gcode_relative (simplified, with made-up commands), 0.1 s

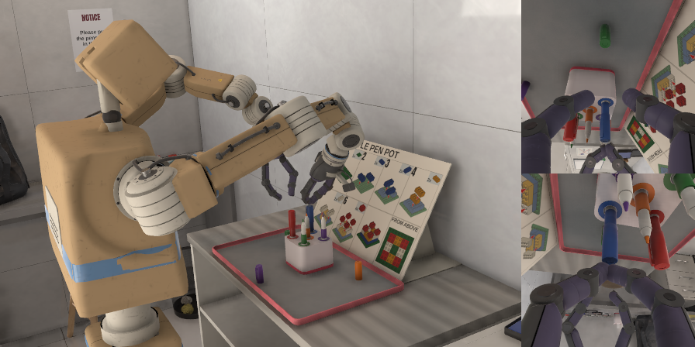R 497 24 966, -11 56 -82, -98 -18 0, 0, tips 0 -5 146, 0 4 144. L 483 143 956, 7 -40 -91, 98 18 0, 25, tips 0 21 146, 0 -20 147. Base. Camera -198 -1173 1439, 41 87 -27, 89 -44 -7

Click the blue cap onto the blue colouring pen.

T2 G91 G1 X0.0 Y0.0 Z0.0 A0.0 B0.0 C0.0 S25.2
